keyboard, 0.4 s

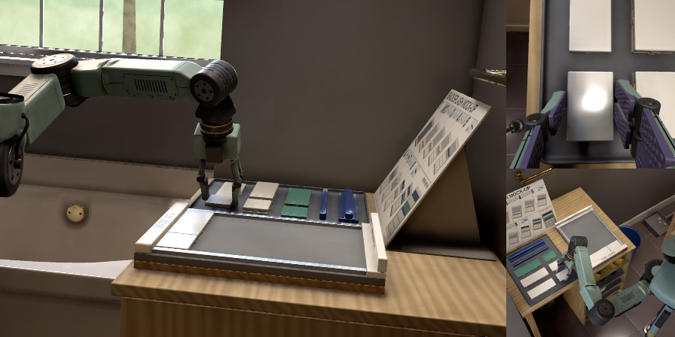R -44 322 1388, 9 92 38, 99 -4 -12, 51. Base. Camera 360, 1 19 98, 100 -7 0

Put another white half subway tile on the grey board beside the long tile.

> d12 r41 s59 x8
